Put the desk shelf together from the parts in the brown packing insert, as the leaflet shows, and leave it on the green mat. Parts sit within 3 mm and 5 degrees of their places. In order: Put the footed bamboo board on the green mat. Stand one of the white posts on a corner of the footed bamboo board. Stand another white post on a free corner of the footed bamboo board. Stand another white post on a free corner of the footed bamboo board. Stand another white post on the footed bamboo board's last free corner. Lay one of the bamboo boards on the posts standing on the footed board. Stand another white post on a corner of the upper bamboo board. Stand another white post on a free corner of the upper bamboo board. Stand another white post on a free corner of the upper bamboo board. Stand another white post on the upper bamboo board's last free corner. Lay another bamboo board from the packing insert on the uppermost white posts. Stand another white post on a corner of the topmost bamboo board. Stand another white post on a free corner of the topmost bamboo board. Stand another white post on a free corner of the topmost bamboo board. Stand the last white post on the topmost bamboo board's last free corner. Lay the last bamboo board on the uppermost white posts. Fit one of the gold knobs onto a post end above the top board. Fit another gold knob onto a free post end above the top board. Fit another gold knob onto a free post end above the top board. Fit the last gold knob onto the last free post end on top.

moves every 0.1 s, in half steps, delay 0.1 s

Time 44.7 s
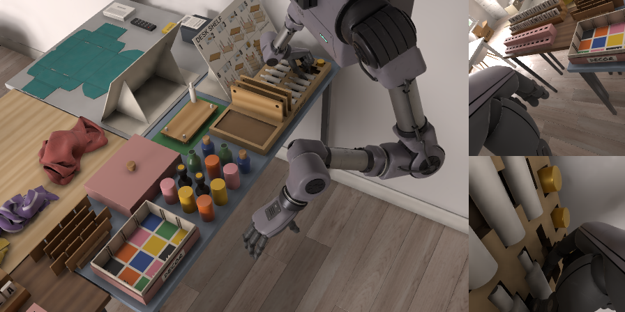C548 R541833649547577457557511582014t515526624i522567626m505544574r489540566l473538560e536724615 L498763416508600496597493524096t515512623i526395624m505394625r484394622l460398603e589737452

Rt500504500i500495500
Rt500505500
Rt500505500i499494500
Rt501502500i500496499
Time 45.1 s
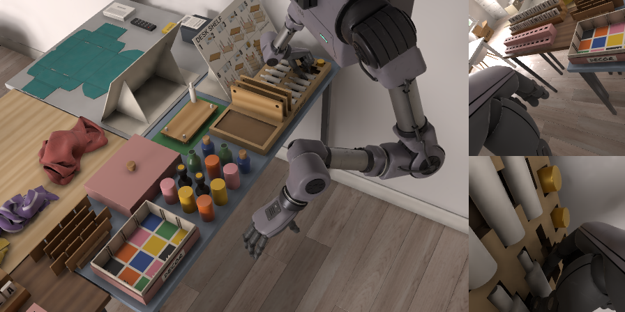C548 R541833649547577457557511582010t515529625i522565626m505544574r489540566l473538560e536724615 L498763416508600496597493524096t515512623i526395624m505394625r484394622l460398603e589737452

Rt501509497i499489496m500500498r500500498l500500498
Rt502515495i499484494m500500497r500500497
Rt501511497i499489497m500500497r500500497l500500497
Rt501508498i499491497m500500497r500500497
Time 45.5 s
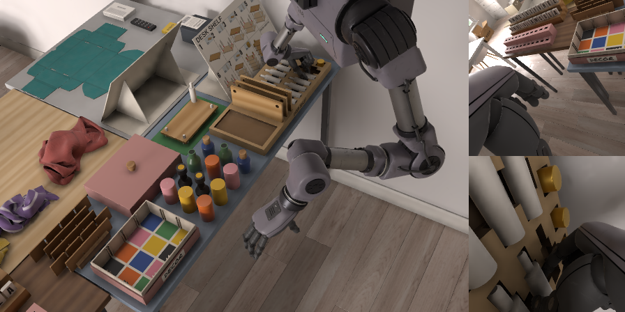C548 R541833649547577457557511582008t514530624i522563626m505544572r489540564l473538558e536724615 L498763416508600496597493524096t515512623i526395624m505394625r484394622l460398603e589737452

R499490501t502508498m500500497r500500497l500500498
R499474501m500500497r500500497l500500498
R494458503500500503500i499490497m500500497r500500497l500500498
R489448500497498506500m500500497r500501497l500500498
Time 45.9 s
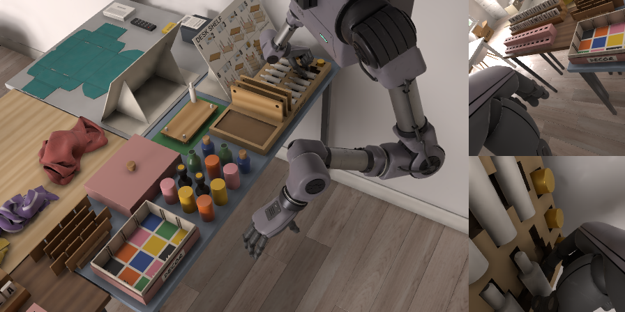C548 R540830649547577458557511582009t514530624i522563625m505544568r489540560l473538555e538721618 L498763416508600496597493524096t515512623i526395624m505394625r484394622l460398603e589737452

R465442495490496510500t502511497i499488496m500500497r500501497l500501498
R437438485481494518500t502514496i499486495m500500497l500501498
R413442475472490523500t503516495i499484494r500501498l500501498
R402448466469488526500t503518494i498482493m500501498
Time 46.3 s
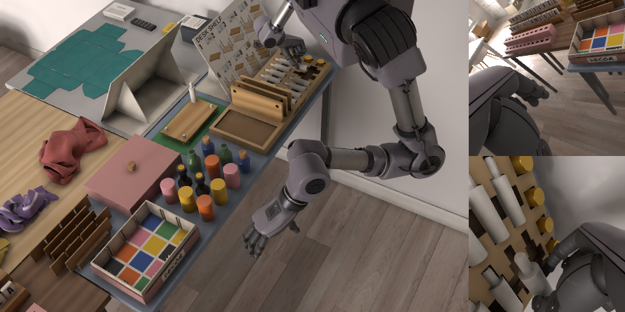C548 R530817647541578453551523583008t514530624i522563625m505544564r488541557l473539553e542706631 L498763416508600496597493524096t515512623i526395624m505394625r484394622l460398603e589737452

R391454460467486529500t504520493i498480492r500501499l500501499
R394460460468486527500l500501499
R391464460469488526500
R388468460469488526500t505519494
